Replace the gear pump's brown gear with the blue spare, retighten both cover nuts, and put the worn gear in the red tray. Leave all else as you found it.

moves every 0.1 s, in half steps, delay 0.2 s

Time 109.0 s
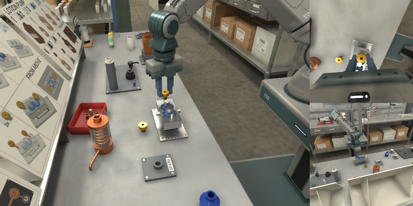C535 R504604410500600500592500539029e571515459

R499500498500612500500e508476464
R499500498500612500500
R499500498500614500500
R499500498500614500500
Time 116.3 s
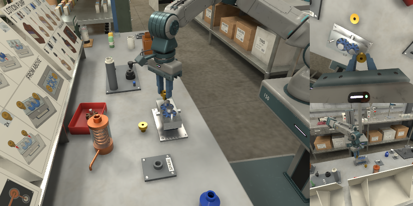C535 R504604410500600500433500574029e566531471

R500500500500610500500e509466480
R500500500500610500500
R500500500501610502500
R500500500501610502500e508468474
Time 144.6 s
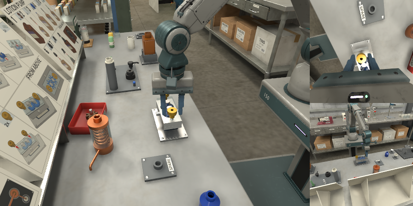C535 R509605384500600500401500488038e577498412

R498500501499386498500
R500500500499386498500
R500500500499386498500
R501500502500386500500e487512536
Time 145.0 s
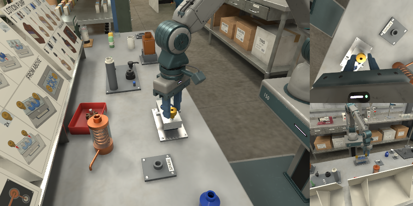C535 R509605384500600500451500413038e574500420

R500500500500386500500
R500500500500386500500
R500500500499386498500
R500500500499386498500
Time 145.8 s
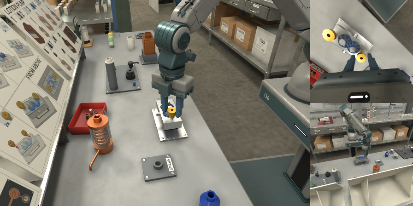C535 R509604384500600500587500450038e570505433

R502502499499386498500
R500500500500386500500e484530538
R500500500500386500500
R500500500500386500500
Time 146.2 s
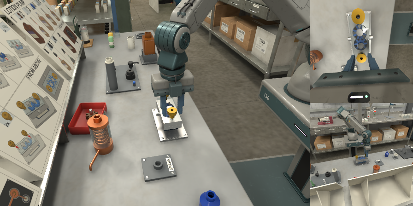C535 R509605384500600500595500531038e567510440

R500500500500386500500
R500500500499386498500e483538534
R500500500499386498500
R500502500500386500500
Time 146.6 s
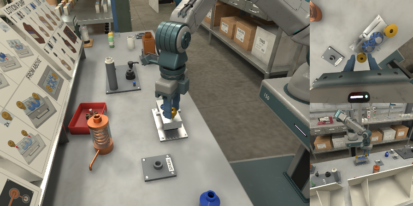C535 R509604384500600500532500595038e562518449

R502500499498384501500e485536526
R502500499499384498500
R498500501499386498500
R499500498500412500500e488532515
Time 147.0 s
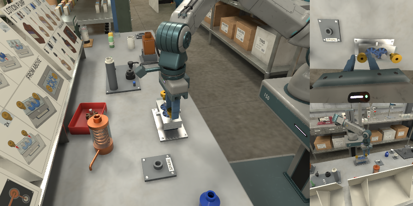C535 R509605384500600500451500587038e559526454

R500500500500454500500
hold
hold
hold
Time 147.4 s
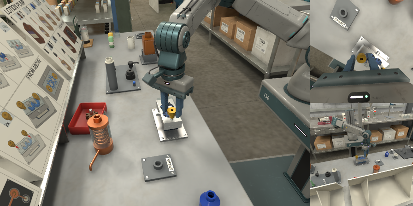C535 R509605384500600500421500561038e558530456

hold
hold
R500502500
hold
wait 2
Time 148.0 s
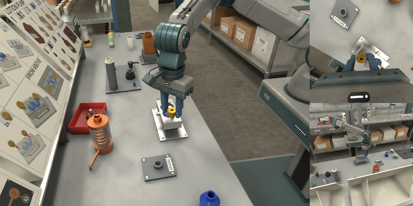C535 R509605384501600500421500561038e558531456

R500500500500500500462
hold
hold
hold
R500500500500524500500
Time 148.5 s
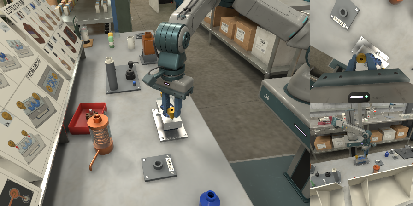C535 R509605384501600500421500561029e557531456

R500500500500566500500
R500500500501598502500
R500500500501608502500e514466482
R500500500501610502500
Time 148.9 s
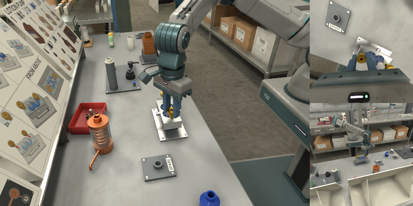C535 R509605384501600500443500582029e558528455

R500500500501610502500
R502500499501610502500
R502500499502610499500e512468474
R502500499502610499500
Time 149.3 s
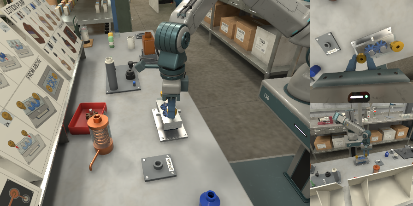C535 R509605384500600499519501598029e561521451

R502500499502608499500
R502500499502608499500
R499500498502610499500e513474468
R499500498502610499500
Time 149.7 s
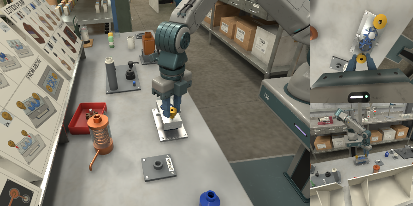C535 R509605385500600499588500547029e565512443

R499500498502610499500
R499500498503610501500
R499500498501610502500e512480467
R499500498500610500500
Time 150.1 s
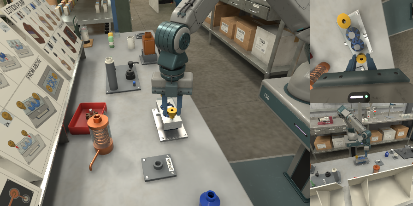C535 R509605384500600500598500479029e568508438

R499500498500610500500
R499500498501610502500
R499500498501610502500
R497500499501610502500e512488469
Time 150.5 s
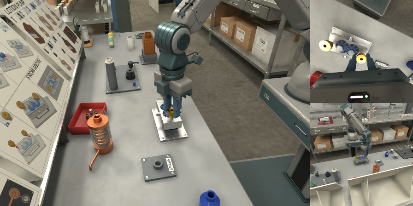C535 R510605384500600500545500411029e571503429

R497500499501608502500
R497500499501608502500
R497500499501610502500
R497500499503610501500
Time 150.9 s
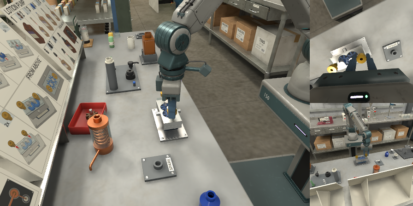C535 R510605384500600500478500403029e573501424

R497500499503610501500e510494470
R498498501503610501500
R498498501501610502500
R498498501501610502500
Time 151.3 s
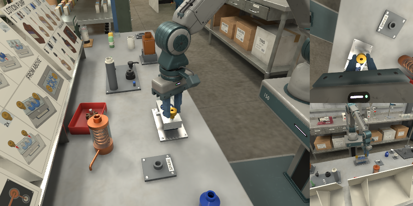C535 R509605384500600500415500448029e575499417

R498498501501610502500
R500498500501586502500
R500498500501544502500
hold
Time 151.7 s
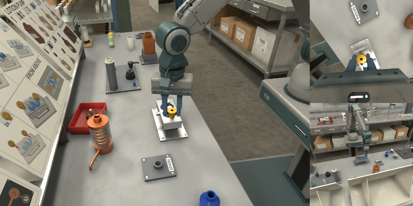C535 R509605384500600500403500523029e577498410

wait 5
R501496502
hold
hold
R500496500500514500500
R500496500500526500500
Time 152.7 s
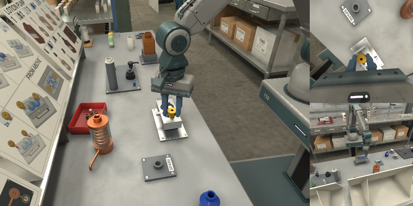C535 R509605384500600500406500534028e578498409

R500496500500534500500e501500497
R500496500500532500500
R500496500500522500500
hold
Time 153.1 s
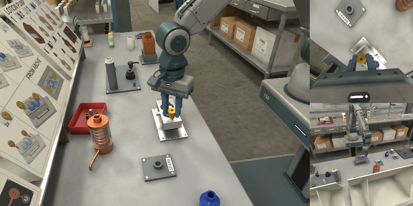C535 R509605384500600500413500550028e578498408

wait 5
R500494500
hold
hold
R500494500500514500500
R500494500500528500500
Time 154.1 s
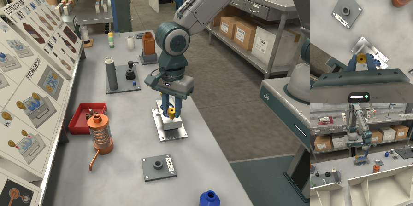C535 R509605384500600500417500555028e578498408

R500494500501536502500
R500494500501536502500
R500494500500538500500
R500496500500538500500
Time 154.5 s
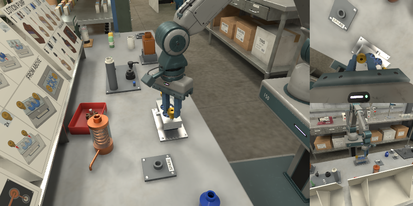C535 R509605384500600500427500569028e579498406

R501496502501536502500
R503496501501536502500
R503496501500536500500e508500479
R502496499500534500500
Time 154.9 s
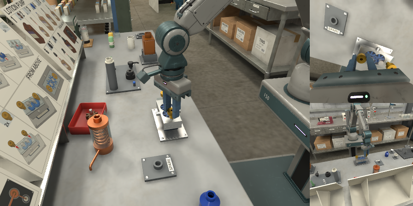C535 R509605384500600500444500583029e579498404

R500496500500522500500e506500480
hold
hold
hold
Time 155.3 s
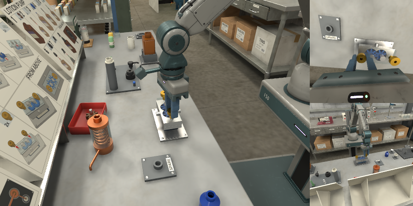C535 R509605384500600500464500593029e580498400

R502498499500500500540
R502498499500500500540
R501498502500500500533
hold
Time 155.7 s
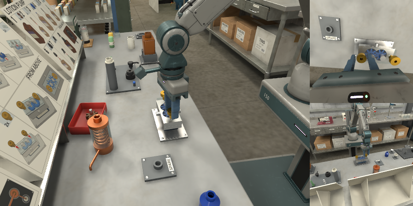C535 R509605383500600499464501593052e580498400

R501488502
R502466499e518490491
R504450500498498508500e539478490
R513446502494494518500e559462501
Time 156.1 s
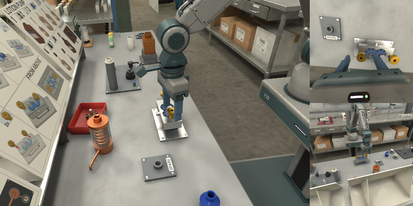C535 R509602384500600499464501593070e582497399

R520452506490492525500e571454520
R521466508487492529500
R522478505487490532500
R521482503484490531500
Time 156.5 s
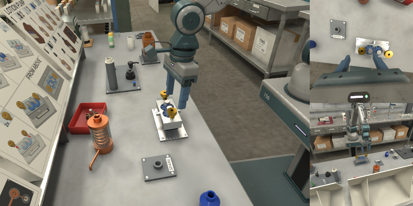C535 R512593384487599494460500592070e592491400

R524482504484490531500
R524482504483492529500
R524480501485492528500
R524480504485492528500
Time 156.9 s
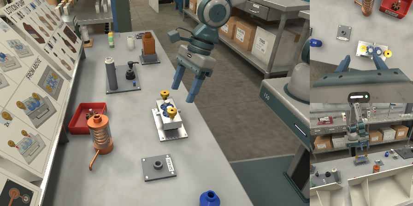C535 R517589385465592482454500589070e605484409

R521482503485492526500
R515486505488494519500
R509492504493496511500
hold
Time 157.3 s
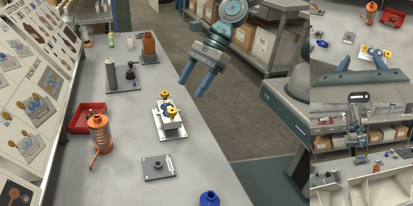C535 R521585386450581470449500586070e615480417

hold
hold
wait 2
R500502500
hold
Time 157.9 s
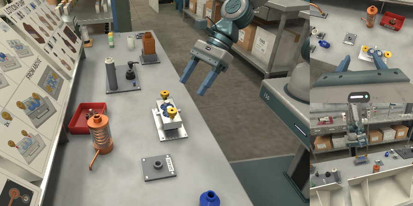C535 R522584386447579468448500585070e617480418

R500502500
hold
hold
hold
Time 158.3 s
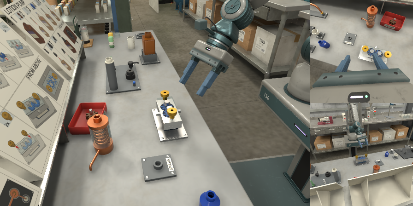C535 R522585386447579468448500585070e617480418

hold
hold
hold
hold
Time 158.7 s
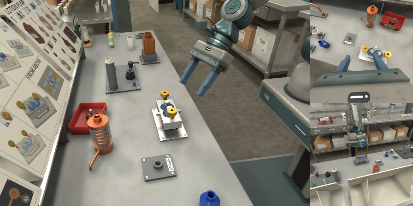C535 R522585386448579468448500585070e617480418

hold
hold
hold
hold
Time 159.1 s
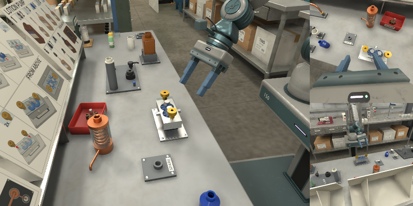C535 R522585386448579468448500585070e617480418

done
